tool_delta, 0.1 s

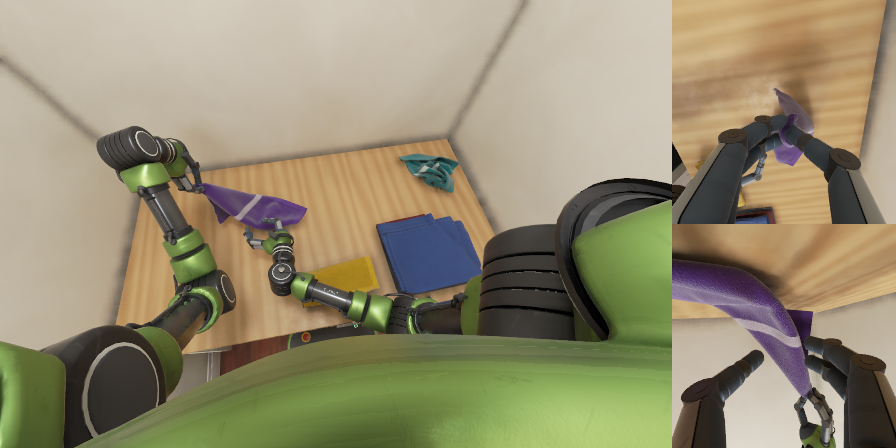R -260 733 345, -73 31 61, -65 -5 -76, 44, tips 0 -31 145, 12 30 146, -12 30 146. L -406 594 415, 0 100 0, 1 0 100, 0, tips 0 9 145, 12 -4 147, -12 -8 145. Base. Head -12 64. Camera 1662, 0 90 44, 100 0 0

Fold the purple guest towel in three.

R500500500500500500501t500500500i500500501m500500501 L500500500t500472482i500526486m500520489 B500500500
